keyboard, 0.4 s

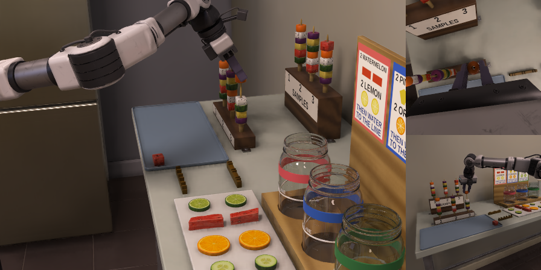R 79 450 1462, 50 86 9, 18 0 -98, 26. Base. Camera 643, -1 39 92, 100 4 0

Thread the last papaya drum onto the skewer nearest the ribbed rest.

> f14 x3
